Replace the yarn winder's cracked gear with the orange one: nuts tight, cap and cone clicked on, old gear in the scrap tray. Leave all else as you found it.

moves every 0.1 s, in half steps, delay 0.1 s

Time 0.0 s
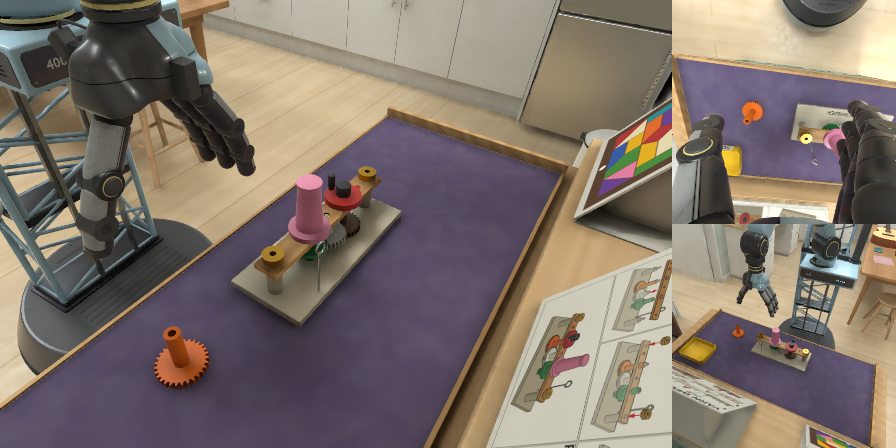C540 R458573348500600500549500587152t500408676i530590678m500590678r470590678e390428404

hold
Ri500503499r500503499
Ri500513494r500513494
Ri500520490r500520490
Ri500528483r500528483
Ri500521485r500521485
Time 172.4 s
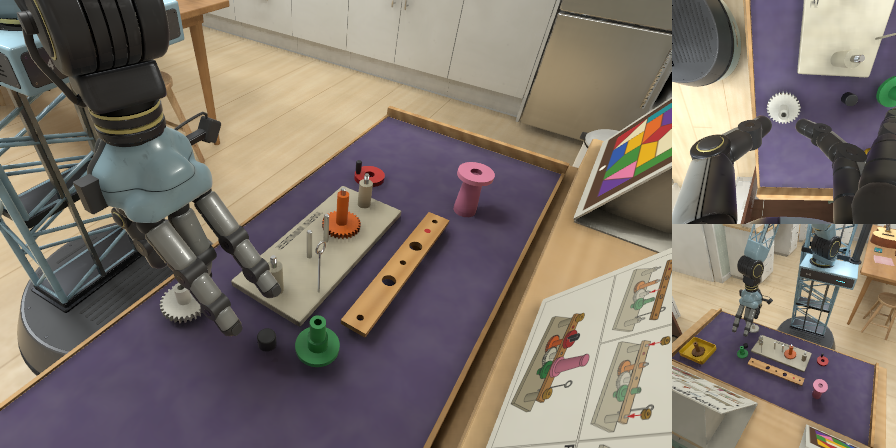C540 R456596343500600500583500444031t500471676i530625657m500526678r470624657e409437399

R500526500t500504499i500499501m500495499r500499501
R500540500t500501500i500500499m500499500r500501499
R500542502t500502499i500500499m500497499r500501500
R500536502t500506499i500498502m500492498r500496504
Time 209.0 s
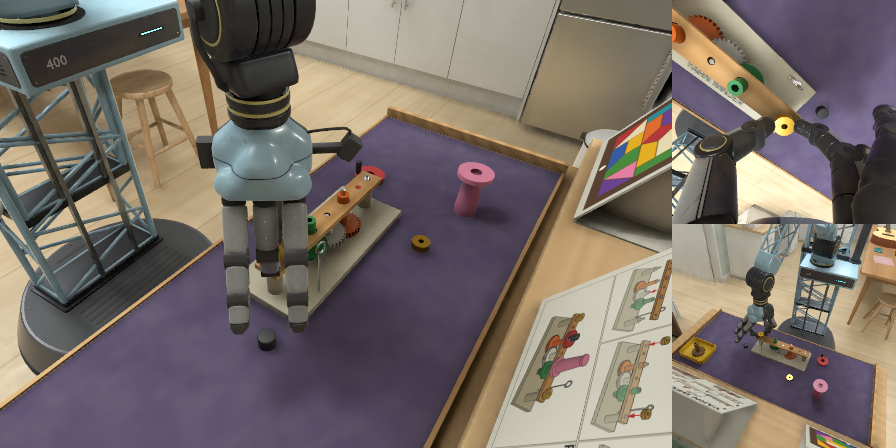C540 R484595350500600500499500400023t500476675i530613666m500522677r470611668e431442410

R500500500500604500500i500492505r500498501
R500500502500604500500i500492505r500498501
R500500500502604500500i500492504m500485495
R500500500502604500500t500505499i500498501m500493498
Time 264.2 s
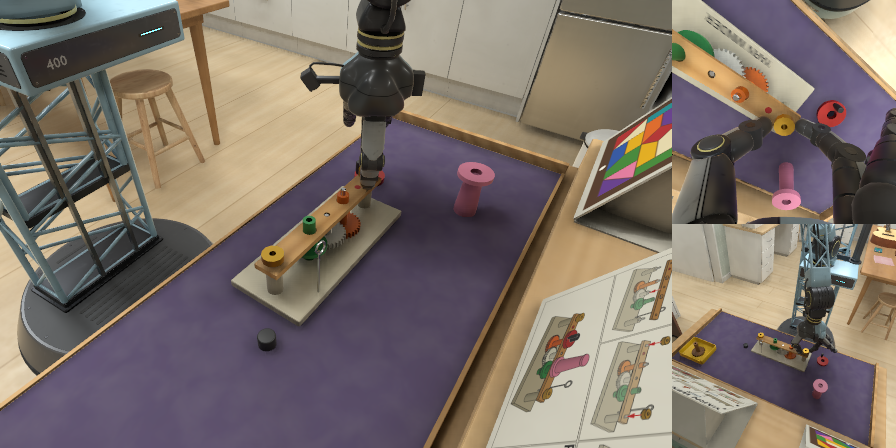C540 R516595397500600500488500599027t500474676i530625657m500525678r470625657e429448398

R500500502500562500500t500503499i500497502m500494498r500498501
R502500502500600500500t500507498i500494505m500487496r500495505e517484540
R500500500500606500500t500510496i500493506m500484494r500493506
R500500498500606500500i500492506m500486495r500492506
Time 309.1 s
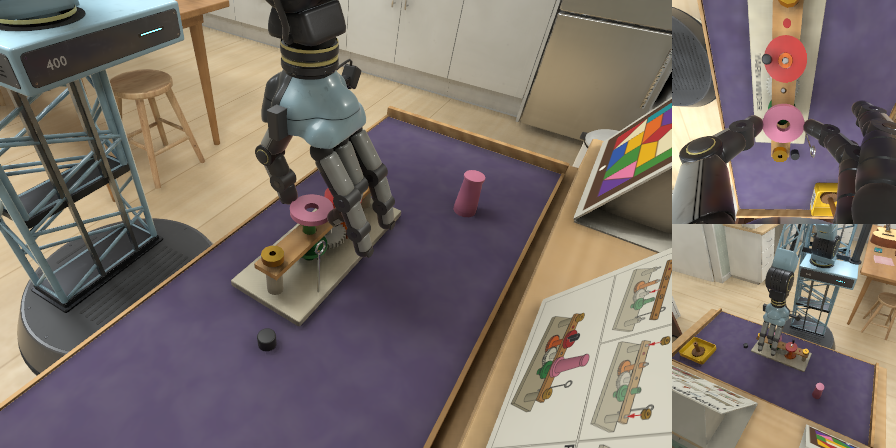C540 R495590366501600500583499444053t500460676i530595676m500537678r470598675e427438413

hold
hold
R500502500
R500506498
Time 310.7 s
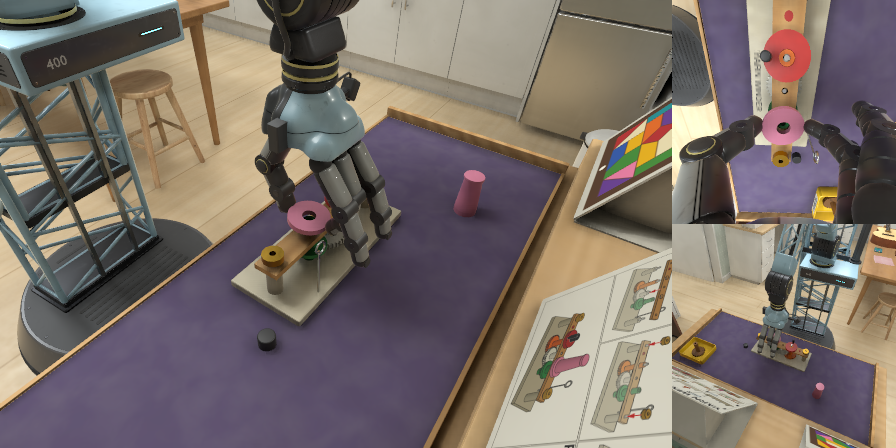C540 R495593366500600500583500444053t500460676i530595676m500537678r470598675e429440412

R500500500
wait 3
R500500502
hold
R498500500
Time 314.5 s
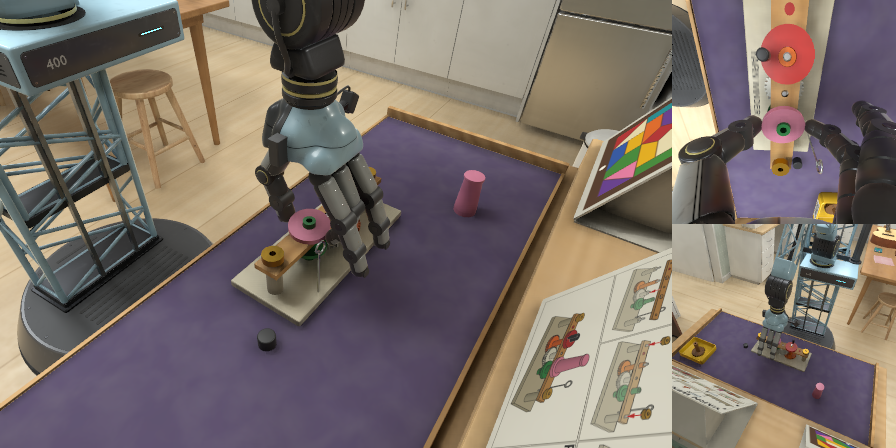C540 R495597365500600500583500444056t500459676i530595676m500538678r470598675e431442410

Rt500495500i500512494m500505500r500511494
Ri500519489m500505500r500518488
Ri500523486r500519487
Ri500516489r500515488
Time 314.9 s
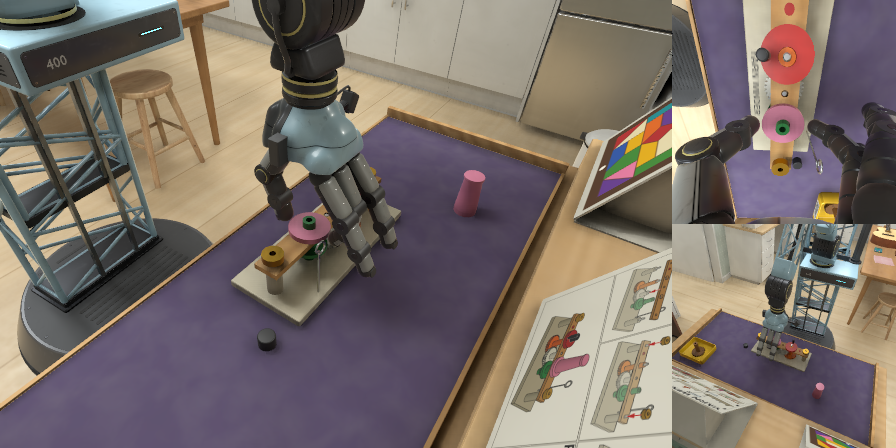C540 R495597365500600500583500444065t500455676i530613667m500543678r470613666e431442410

Ri500511491r500510492
Rr500506495
Ri500505496r500504497
Ri500503497
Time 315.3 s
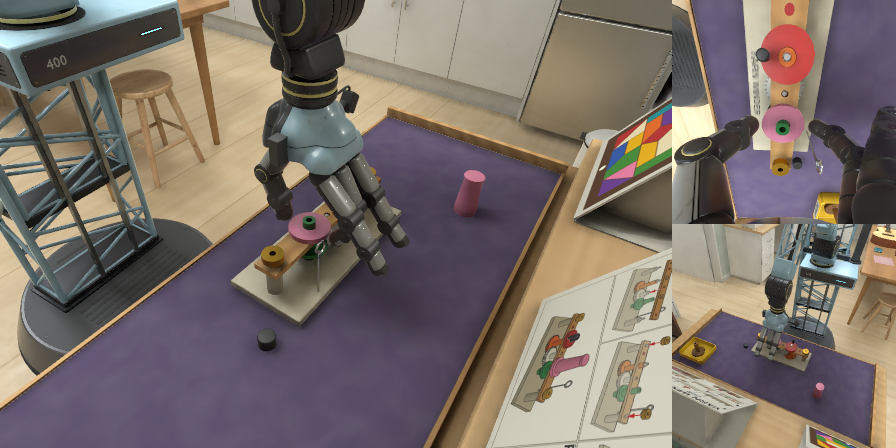C540 R495597365500600500583500444066t500454676i530619662m500543678r470623658e431442410

Ri500505496
hold
R500494500
R500478500
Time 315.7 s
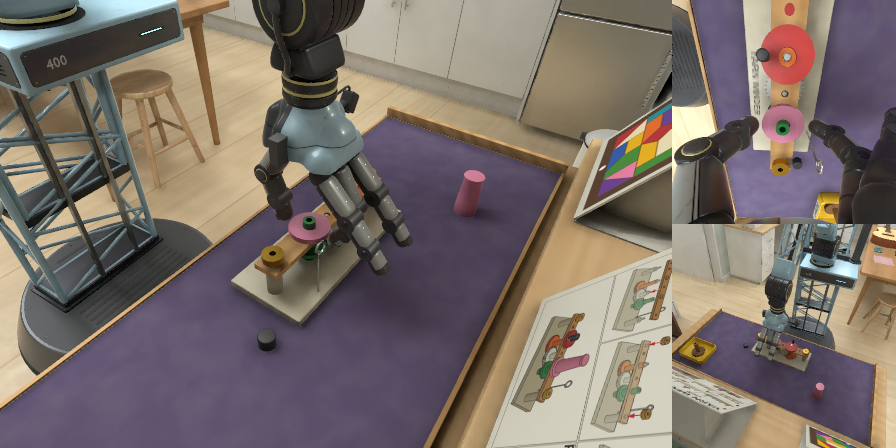C540 R495597365500600500583500444066t500454676i530624657m500544678r470625657e431442410

R497460496500498500500t500502500m500498500
R494442487500494500500t500506500m500495500
R488436468500486500500t500509500m500491500
R480446445500476500500t500511500m500489500
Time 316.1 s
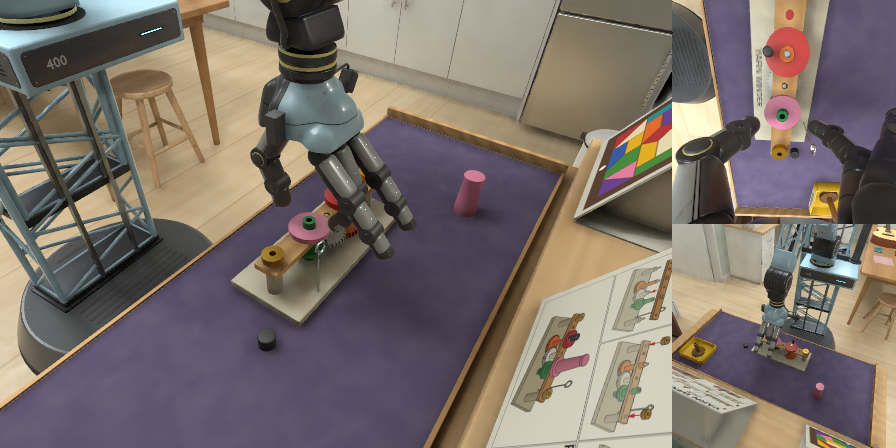C540 R494588364500600500585500447060t500457676i530624657m500541678r470625657e428439412

R475466425500468500500t500501500m500499500
R472490413500464500500t500504499i500497502m500495499r500497503
R470510412500464502500t500502500i500500499m500499500r500500499
R472532412500464500500t500505500i500501499m500496501
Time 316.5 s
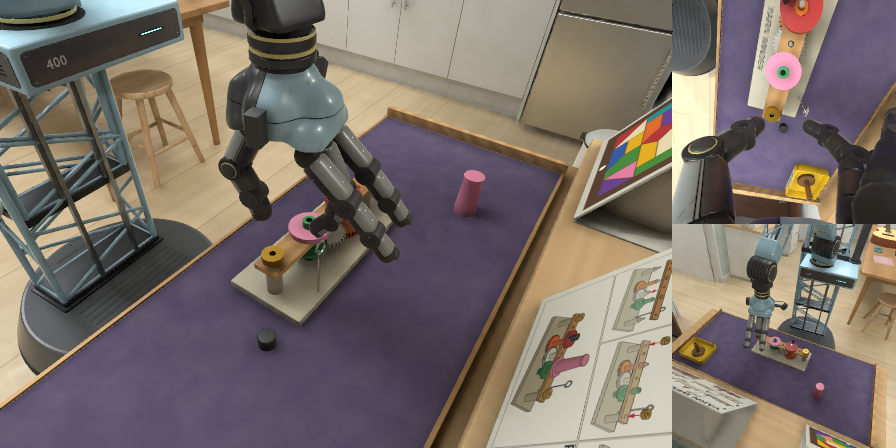C540 R489582348500600500595500467047t500463676i530623659m500534677r470624658e421438407

R473552417500466500500t500504500m500497501r500501499
R478572431500472500500t500501500m500500501
R483578452498478500500t500503500i500498502m500495499r500503497
R493568475t500502500i500500501m500498500r500503497
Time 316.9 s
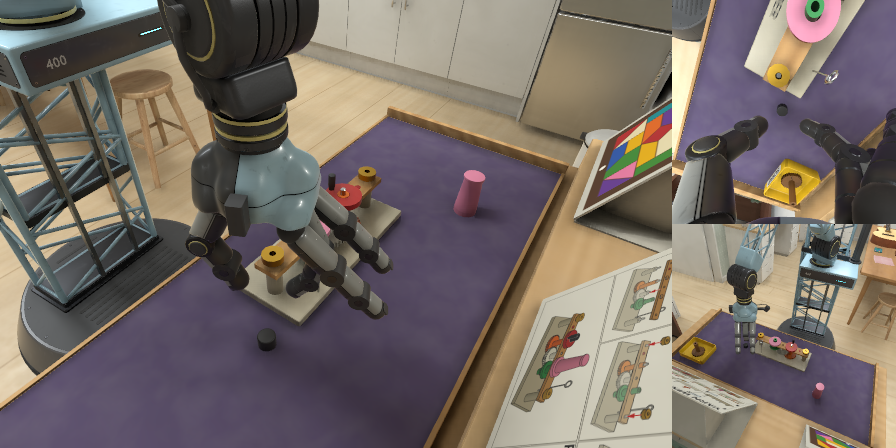C540 R484594333500600501599500489041t500467676i530625657m500531678r470622660e420446393

R496546491498496498500i500499501m500496499
R500522498t500499500i500500499m500500501
Rt500501500m500501500r500505496
R500500502500500500500i500504496m500501500
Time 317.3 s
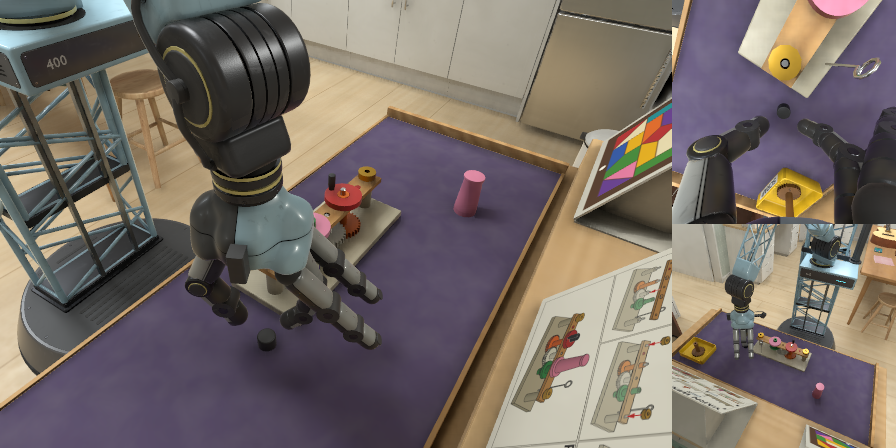C540 R484602330500600500600500493037t500468676i530621660m500529678r470621660e422452387

Rt500501500i500503497
Ri500503497r500501499
R500504500t500502500i500504496m500498500
R500514500i500505496m500496499r500499501
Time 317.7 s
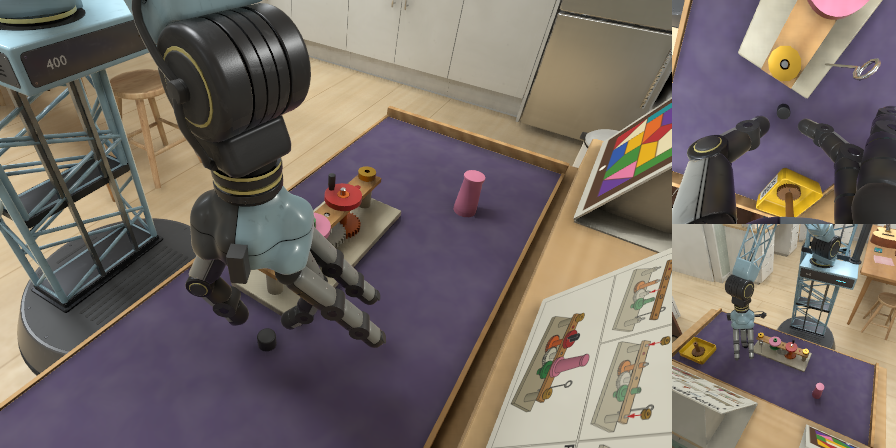C540 R484602331500600500600500493037t500469676i530619662m500529678r470625657e422452387

R500528500t500499500m500500501r500499500
R500540500t500501500m500498500
R500542500t500506499i500501499m500491498r500497503
R498534500t500501500i500502498m500499500r500502499
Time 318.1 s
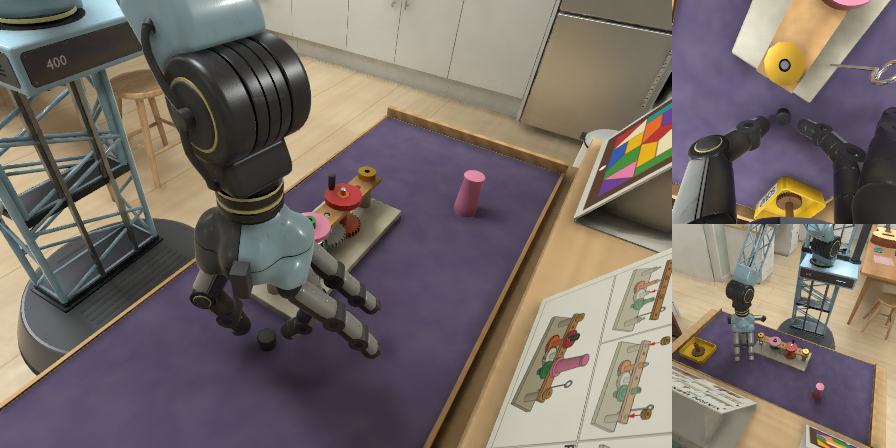C540 R484608331500600500600500493033t500470676i530623659m500527678r470623658e424455385

R500522500i500503497r500501499
hold
Ri500504496r500501499
Ri500503497m500499500r500503497
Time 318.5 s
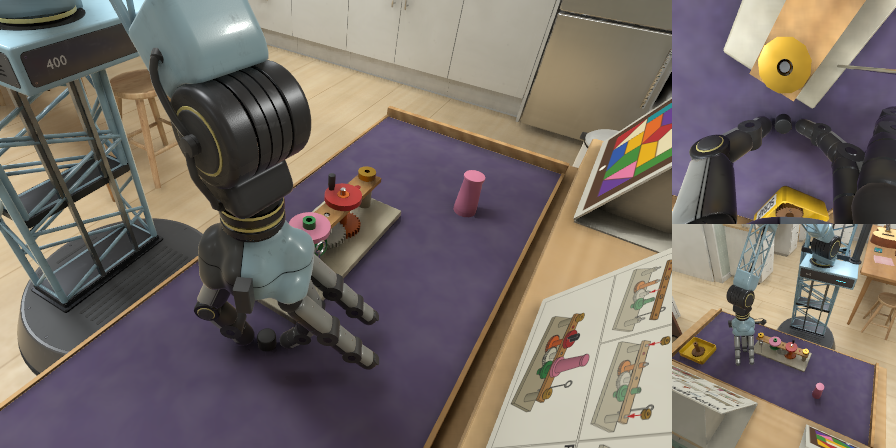C540 R484612331500600500600500493031t500471675i530622660m500526678r470621660e425458384

Rt500503500m500496500
Rt500504500m500495500
Rm500495500
Rt500504501m500495500
Rt500504501
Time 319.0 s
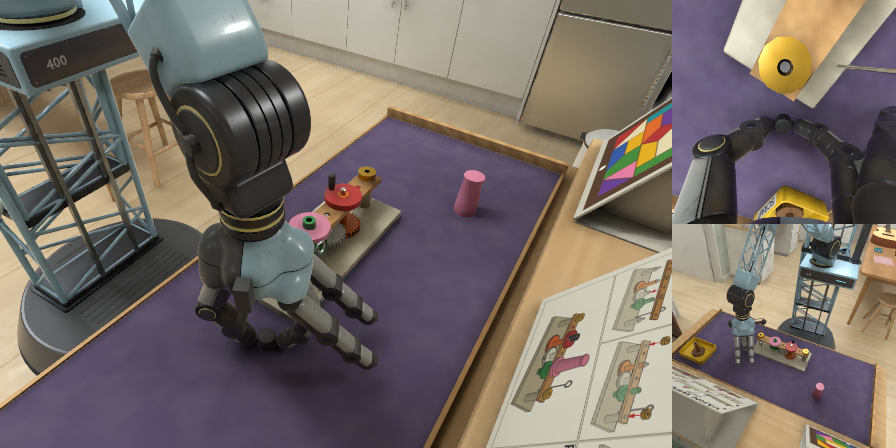C540 R484612331500600500600500493023t500475675i530621660m500521678r470621661e425458384

Rt500504500
Rt500503499i500503497m500495498r500504497
R500502500t500507497i500500499m500487495r500500499
Rt500511495i500496503m500480491r500496503
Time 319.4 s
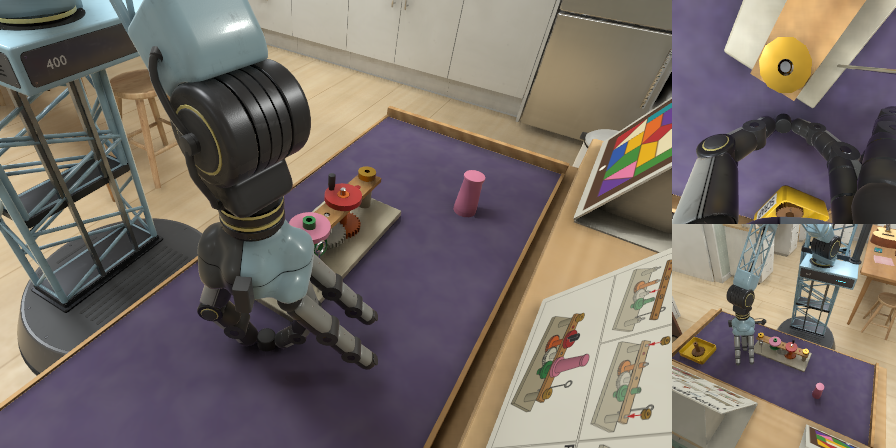C540 R484612331500600500600500493019t500477676i530621661m500519678r470621660e425458384

Rt500512495i500494505m500480492r500492506
Rt500513495i500495504r500492506
Rt500512496i500496503r500492506
Ri500496502r500492505
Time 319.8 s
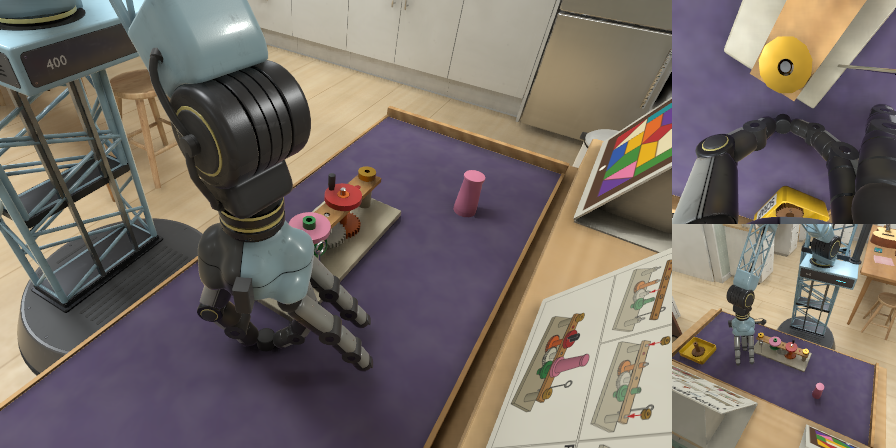C540 R484612331500600500600500493016t500478675i530612667m500517677r470614665e425458383

Ri500497502r500492505
Ri500498501r500492505
R500488500i500495503r500492505
R500472500i500496503r500492505
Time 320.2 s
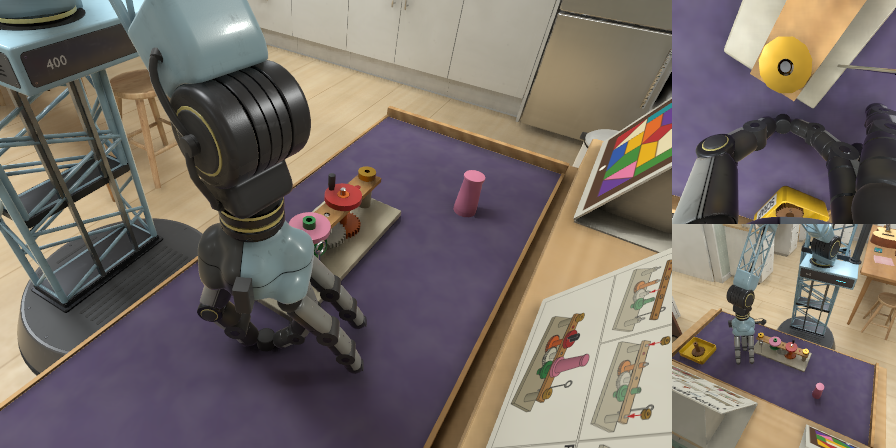C540 R484612331500600500600500493016t500478675i530608670m500517677r470604672e425457384

R501444506500498500500i500496502r500494503
R504420513500496500500
R513406526500492500500i500501499
R519406541500486500500i500498501r500498501
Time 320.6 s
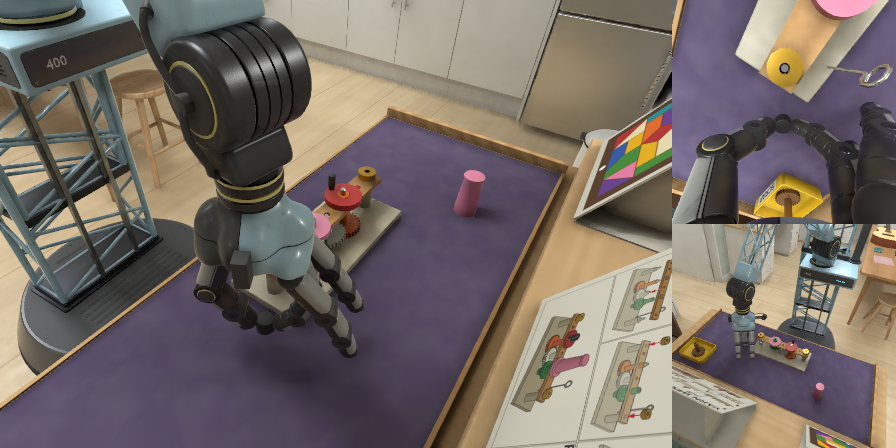C540 R484602332500600500600500494016t500478675i530603673m500517677r470597675e422452388

R526414556500480500500i500496502r500497501
R530424568500478502500
R534440579500474502500
R540454588502472502500i500497501
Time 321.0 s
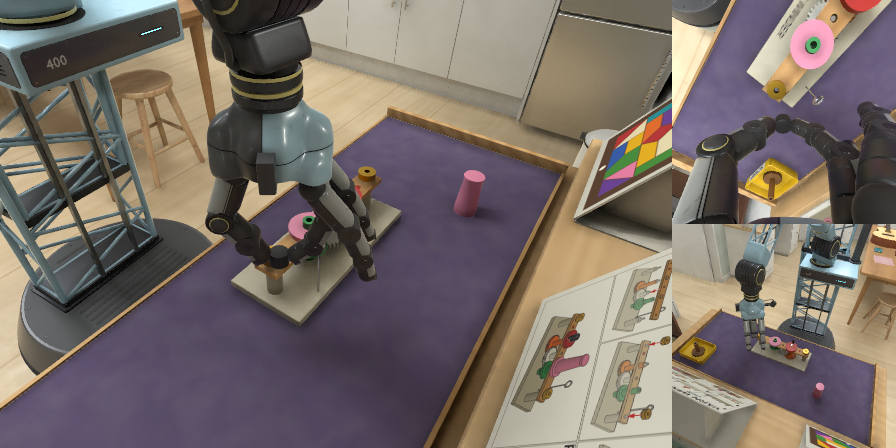C540 R489585342501600499600500507016t500478675i530600674m500517677r470594676e418441398

R541468594502470500500
R541480596500468500500i500497501
R543494596500466500500i500497501
R543508596502468502500
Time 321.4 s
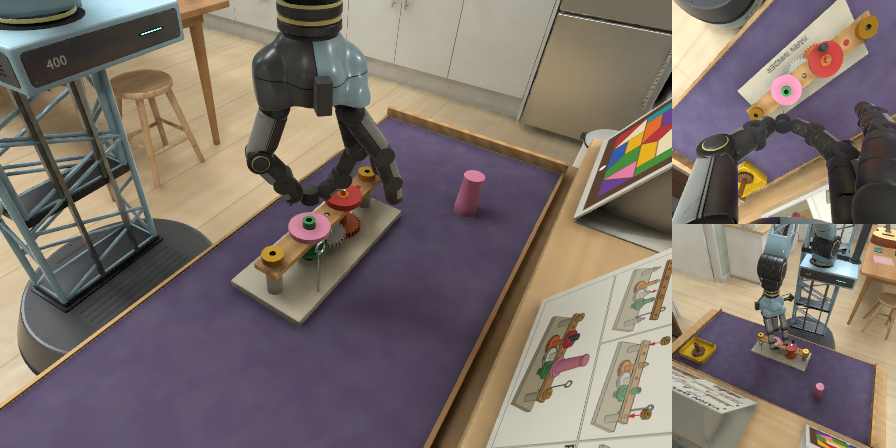C540 R497577361501600499596500528016t500478675i530597675m500517677r470594677e418436407

R540526588502472502500
R534542577500474500500
R524548553500482500500
R513542528502490500500
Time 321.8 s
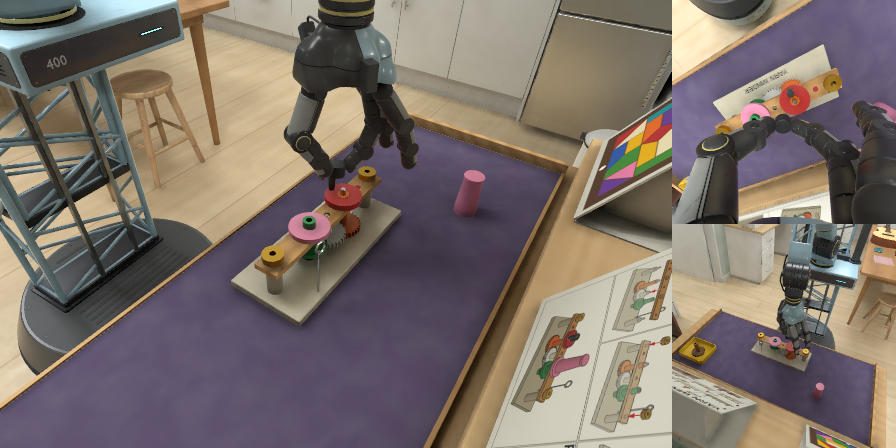C540 R505582379500600499588500548016t500478675i530595676m500517677r470594677e423437411

R504528509
hold
R500502502500500498500
R500498500
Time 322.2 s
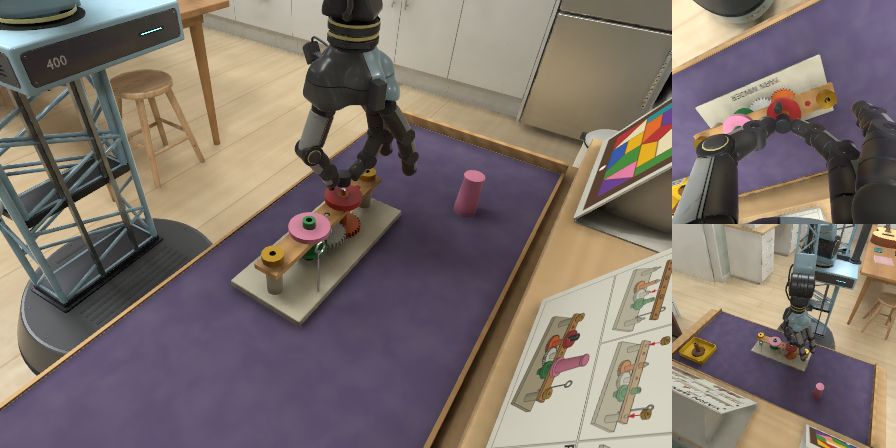C540 R507588383500600500586500552016t500478675i530595676m500517677r470594677e426439410

hold
R500502500
R500508500
R500512500498500498500
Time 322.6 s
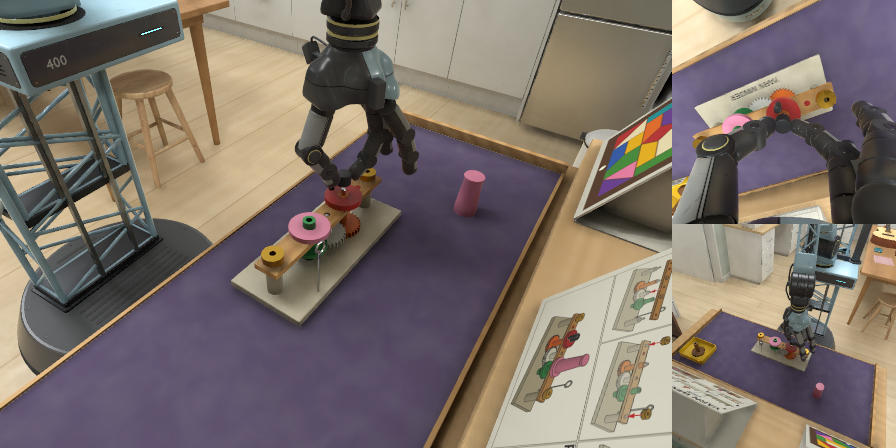C540 R507588383500600500586500552016t500478675i530595676m500517677r470594677e426439410

R500512500
R500510502
R502512500
R500512498
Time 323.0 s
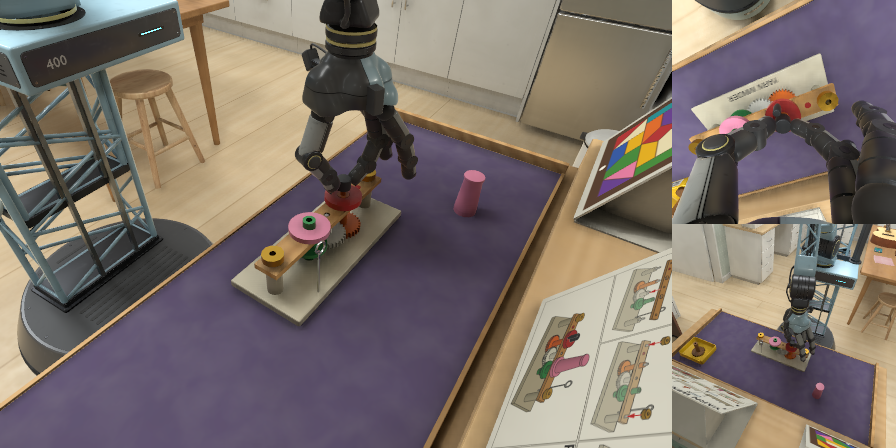C540 R507591383501600499586500552016t500478675i530595676m500517677r470594677e428440410

R500508498
hold
hold
R500504500
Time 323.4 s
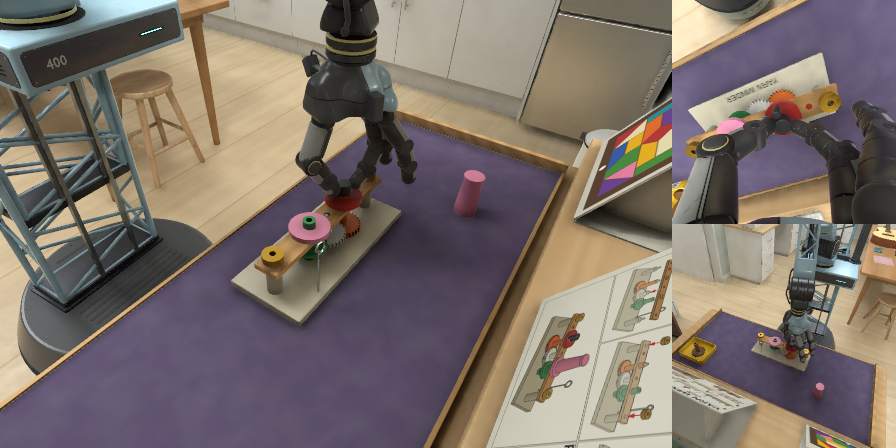C540 R507592383501600499586500552016t500478675i530595676m500517677r470594677e428441409

R500508500
R500512500
R500512500
hold
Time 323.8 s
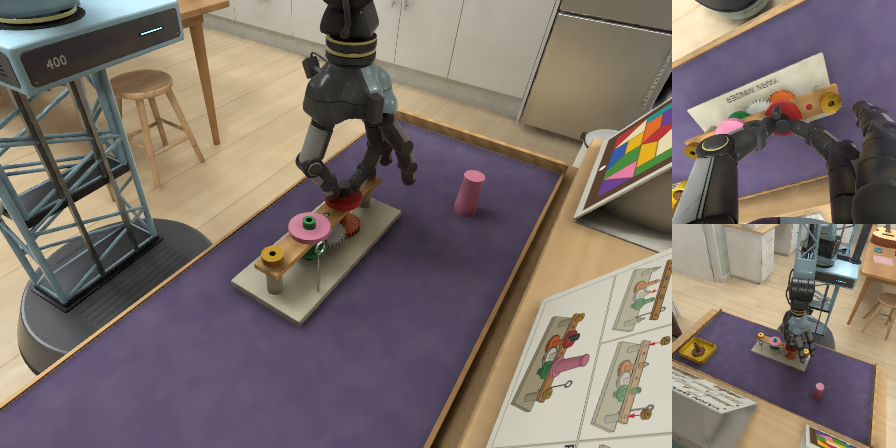C540 R507593383501600499586500552016t500478675i530595676m500517677r470594677e429441409

hold
R500506500
R500502500
R500498500
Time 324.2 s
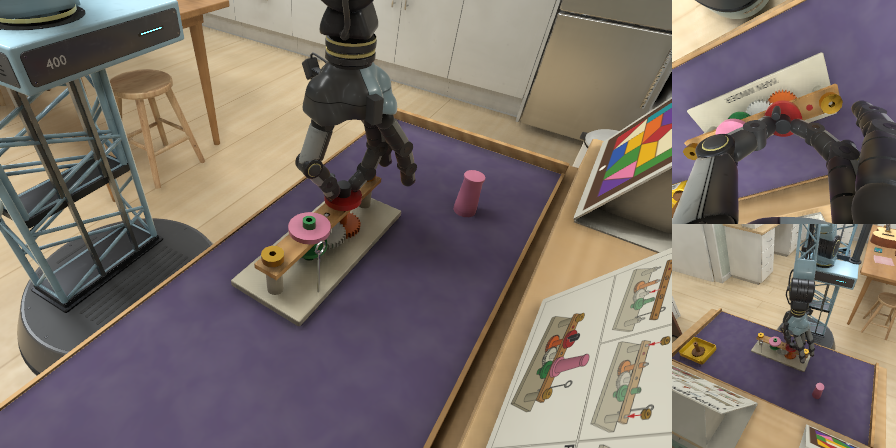C540 R507593383501600499586500552016t500478675i530595676m500517677r470594677e429441409

R500496500
R500496500
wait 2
Rt500506498m500490497
Rt500501500m500499500
Rt500499500m500501500
hold
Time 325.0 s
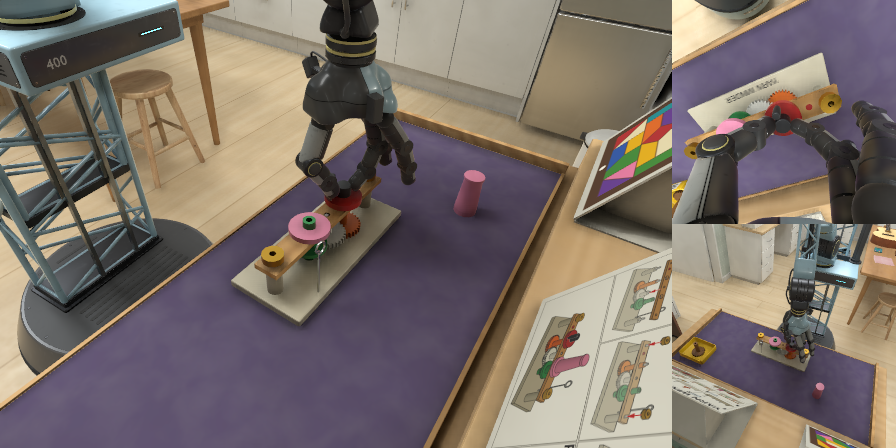C540 R507592383501600499586500552019t500476676i530595676m500519678r470594677e428441409

Rt500499499m500500499
Rm500501499
Rt500495500i500502499m500505500r500502499
Rt500494500i500515492m500507500r500515492
Rt500496500i500517491r500520489
Rt500499500i500516490r500520488
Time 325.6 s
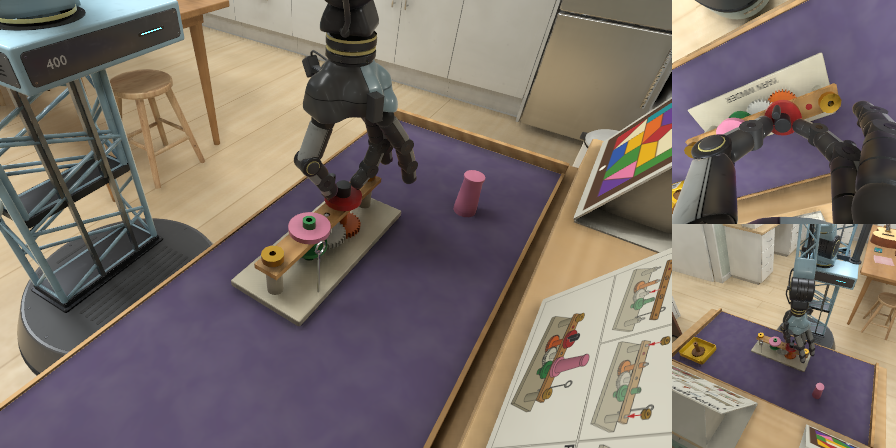C540 R507592383501600499586500552029t500471675i530603672m500524678r470602673e428441409

Ri500515489r500515489
Ri500513490r500511491
hold
Ri500505496r500504496
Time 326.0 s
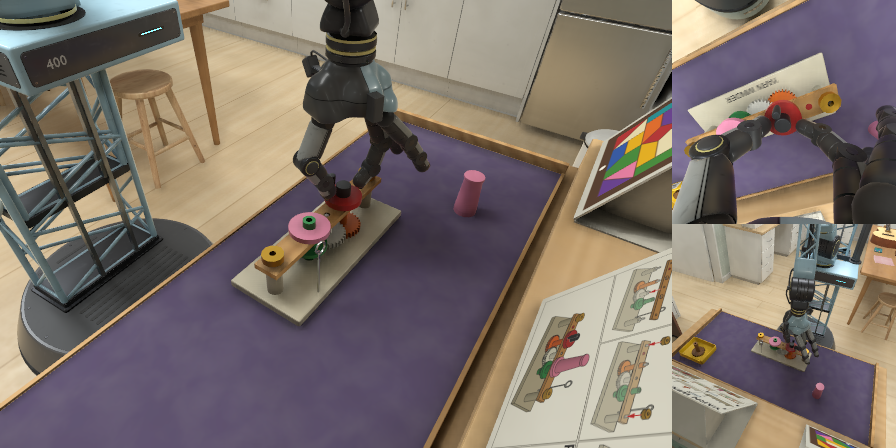C540 R507592383501600499586500552032t500471675i530619661m500526678r470620661e428441409

Rr500502498
R500492500
R500476500
R504466501500502500500t500496500m500505500r500501500
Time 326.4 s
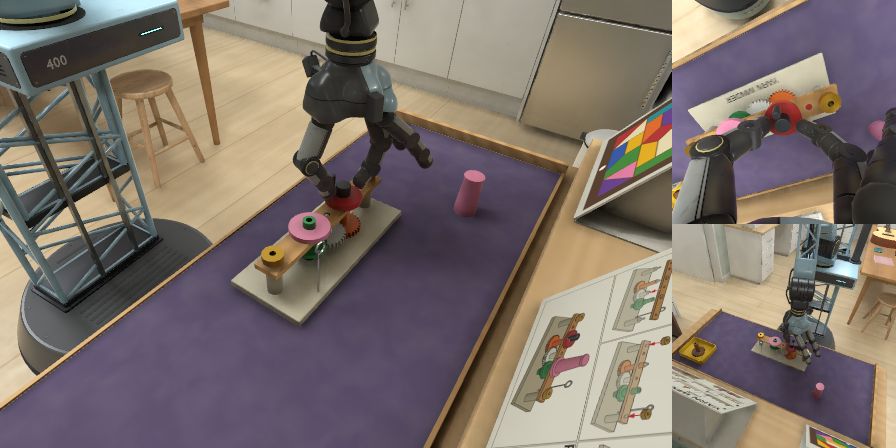C540 R507591383501600499586500552032t500471675i530624657m500526678r470624657e427440410

R515466505500506500500t500494500m500507500
R537474512500512500500
R560482520500520502500
R582490526500526502500
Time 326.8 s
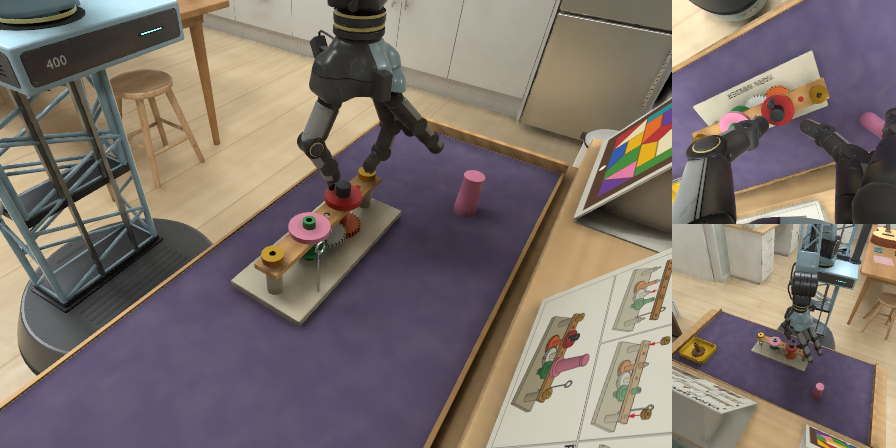C540 R510585384501600499588499548042t500467676i530624657m500532678r470625657e427439412

R595496530502530500500
R599500533502532500500
R599504531500532500500
R601508531500532498500
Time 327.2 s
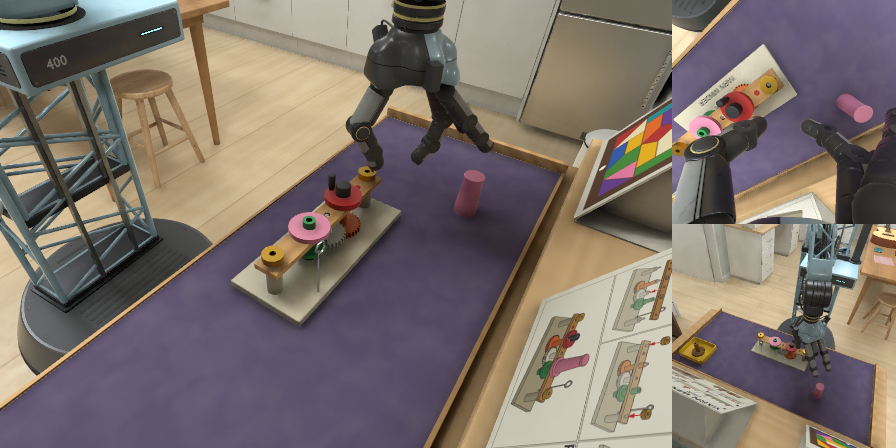C540 R528584390500600500596500529044t500465675i530624657m500533678r470625657e439445415

R599510531500532498500
R595512530500530498500
R592518528500528498500
R575522523500524498500
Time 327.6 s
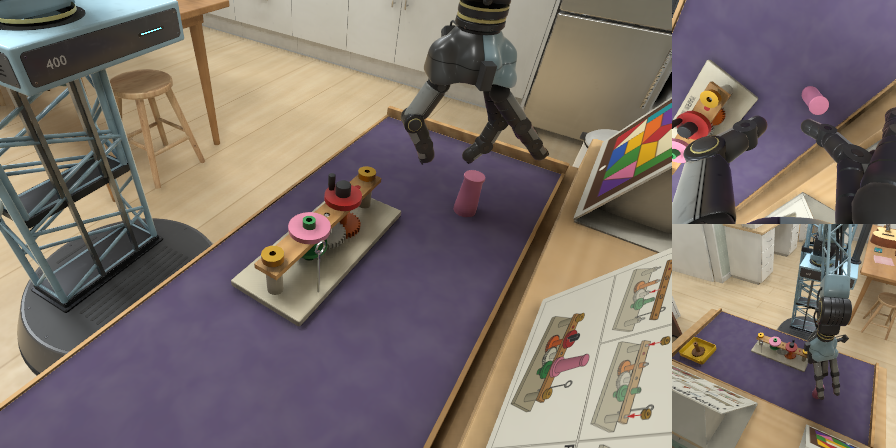C540 R551587397500600500600500504044t500465675i530624657m500533678r470625657e457458421

R549524516500516500500
R526518508500508498500
R511508504
hold
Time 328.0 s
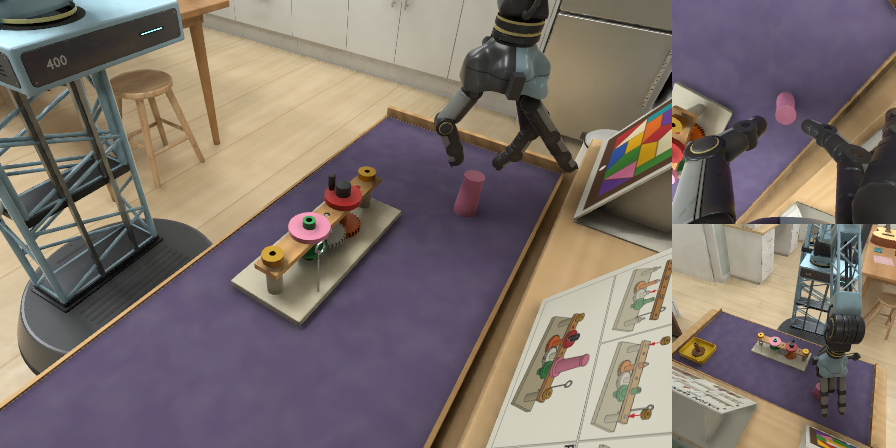C540 R561591400500600500600500493044t500465675i530624657m500533678r470625657e462464423

hold
hold
R500514498t500501500m500498500
R500526498t500505499i500499501m500492498r500499501
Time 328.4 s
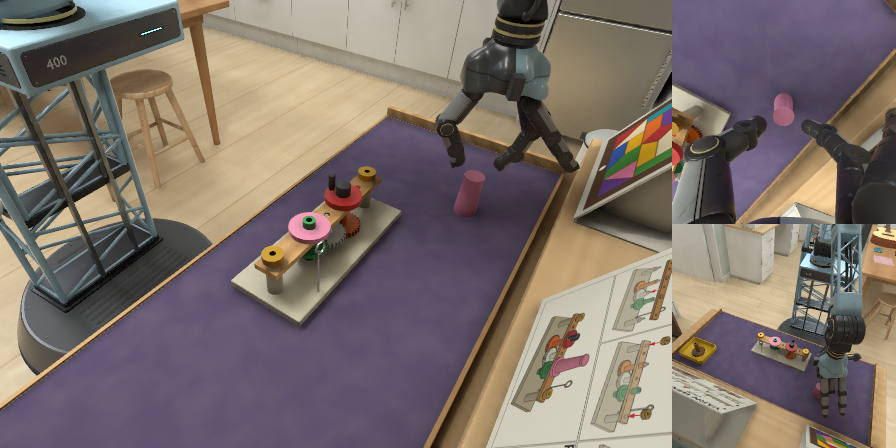C540 R561591400500600500600500493044t500465675i530624657m500533678r470625657e462464423

R500540498t500501500i500501500m500500501r500500499
R500542500t500503500m500497500r500499500
R498536500t500499501m500502501r500501499
R500526500r500503497
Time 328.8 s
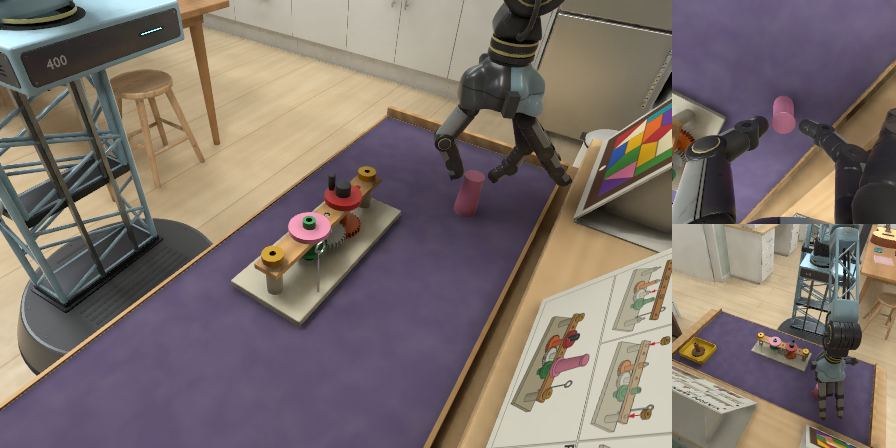C540 R561599400500600500600500493038t500468675i530625657m500530678r470620661e465468422

Rr500503497
Rr500505496
Rt500502500m500499500r500504496
R498500500t500505500m500496500
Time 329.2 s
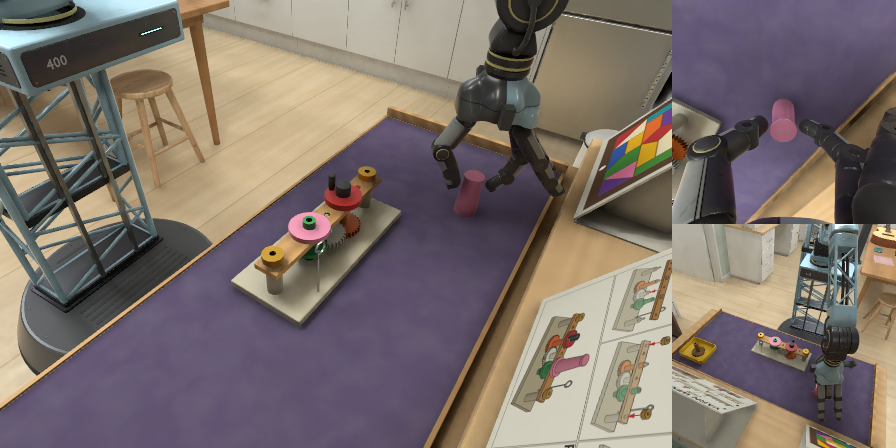C540 R561601400500600500600500493040t500467676i530624658m500530678r470621660e465469421

Rt500505500
Rt500505500m500496500
Rt500505500m500496500
Rt500504500m500496500
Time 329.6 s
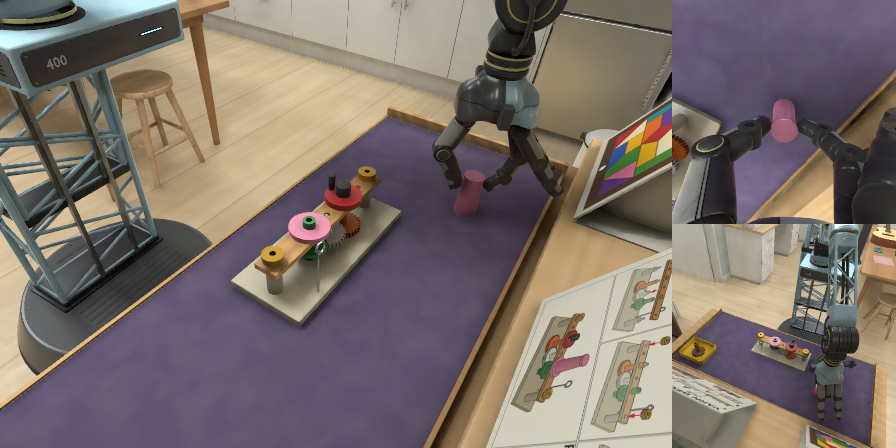C540 R560601400500600500600500493031t500472676i530624658m500526678r470620661e465469422

Rt500504499m500494499
Rt500513495i500498502m500480493r500502499
Rt500521491i500494505m500468486r500498502
Rt500521491i500490508m500469485r500494505
